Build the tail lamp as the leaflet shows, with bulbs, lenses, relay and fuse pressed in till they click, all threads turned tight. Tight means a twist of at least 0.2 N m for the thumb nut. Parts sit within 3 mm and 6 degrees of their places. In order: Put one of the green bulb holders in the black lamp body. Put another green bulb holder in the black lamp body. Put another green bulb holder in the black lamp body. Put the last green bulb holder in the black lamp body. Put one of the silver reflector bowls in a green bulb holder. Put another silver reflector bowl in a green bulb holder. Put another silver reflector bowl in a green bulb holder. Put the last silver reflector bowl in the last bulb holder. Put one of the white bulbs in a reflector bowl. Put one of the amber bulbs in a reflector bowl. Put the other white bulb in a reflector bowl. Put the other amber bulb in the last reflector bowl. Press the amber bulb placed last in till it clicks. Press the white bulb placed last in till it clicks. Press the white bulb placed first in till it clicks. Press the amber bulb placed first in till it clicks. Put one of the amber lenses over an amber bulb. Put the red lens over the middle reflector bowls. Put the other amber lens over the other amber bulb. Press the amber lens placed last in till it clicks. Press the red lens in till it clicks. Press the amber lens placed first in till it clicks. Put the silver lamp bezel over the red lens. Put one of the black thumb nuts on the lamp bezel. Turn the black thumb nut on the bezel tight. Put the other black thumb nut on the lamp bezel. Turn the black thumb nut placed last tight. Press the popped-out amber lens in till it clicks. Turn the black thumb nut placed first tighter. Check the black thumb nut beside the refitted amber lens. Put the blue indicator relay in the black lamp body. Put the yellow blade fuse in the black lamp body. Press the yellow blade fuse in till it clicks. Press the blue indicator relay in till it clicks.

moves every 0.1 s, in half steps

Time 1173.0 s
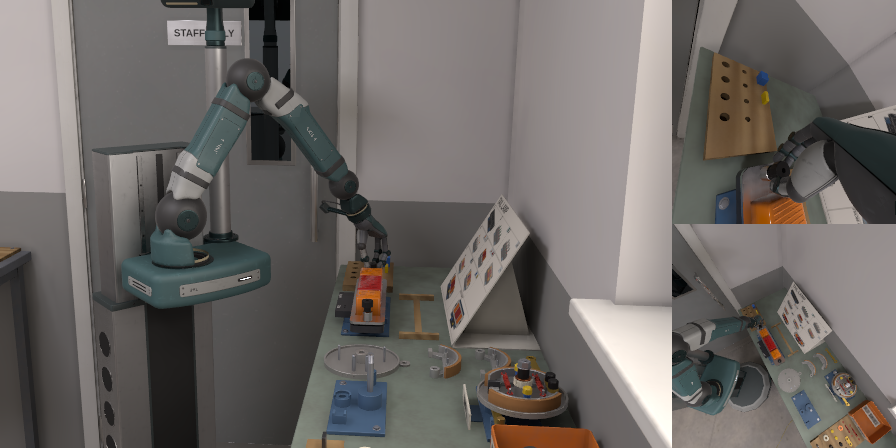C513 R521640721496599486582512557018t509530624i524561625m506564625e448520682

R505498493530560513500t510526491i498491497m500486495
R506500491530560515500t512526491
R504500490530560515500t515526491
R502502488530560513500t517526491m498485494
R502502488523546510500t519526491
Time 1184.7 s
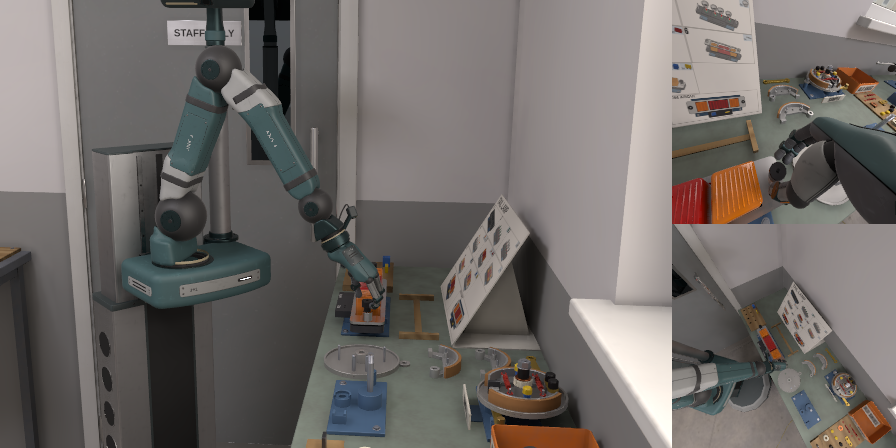C513 R516636646516590541562523425033t510523624i524569625m507572625e434513657

R502482500t504500501
R500492500m500498500
Rt502500501
Rt501500500
Rt501500500i500500501
Rt500497501i499505502m499496498
Rt500486502i497516503m498483486
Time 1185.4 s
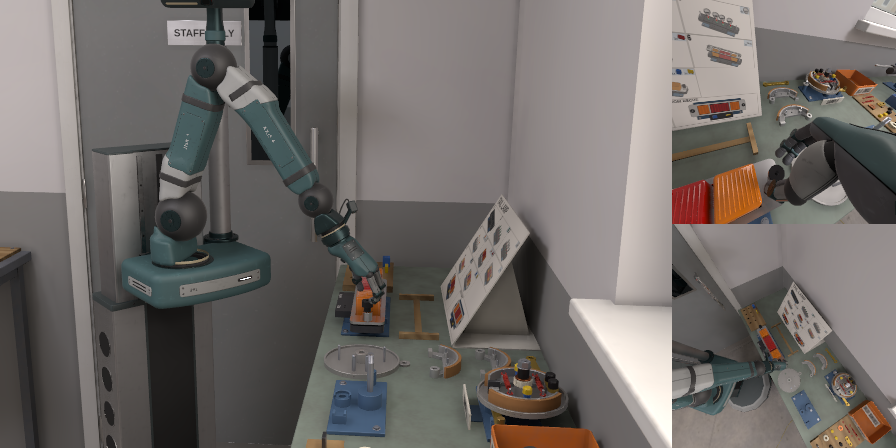C513 R516633646516590541562523425034t515522625i524572626m506570625e432513658

Rt500474500i496526500m499473467
Rt501470498i495528497m500478458
Rt501477497i494519496m501489468
Rm501499482
Rm501500492
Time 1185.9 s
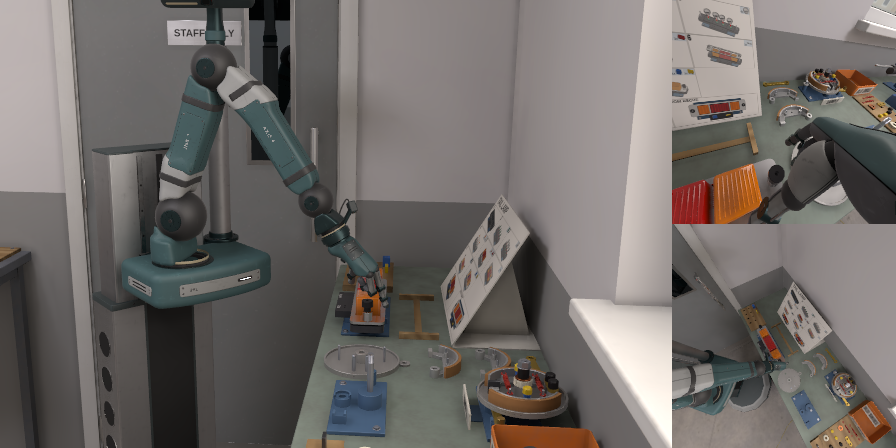C513 R516633646516590541562523425070t515489623i516605624m506543579e432513658

Rm500500495
Rm500500497
hold
R502496502500498500500t500516502i500490502
R503486509498494500500t500518502i500489502
